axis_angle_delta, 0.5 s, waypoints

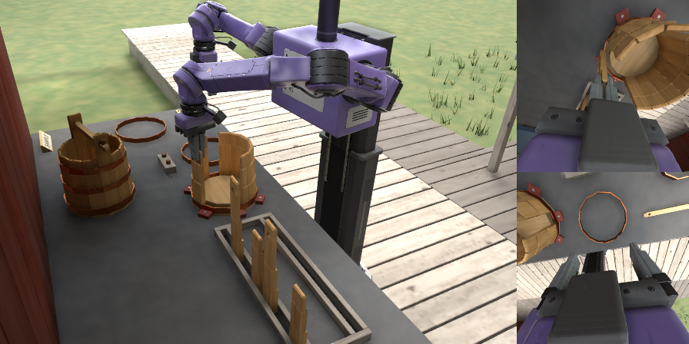R 330 -250 1053, 0 0 -100, -16 -99 0, 94. L 522 40 994, -1 1 -100, -99 -12 1, 8. Base. Camera 1002 1007 1595, -49 -70 -52, -82 57 1

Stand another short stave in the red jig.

right position: -0.1 0.0 0.0
left position: -1.3 -2.1 -0.4; rotation: 0.00 0.00 -1.00 3.0; gripper: 0.0
base: 0.0 0.0 0.0
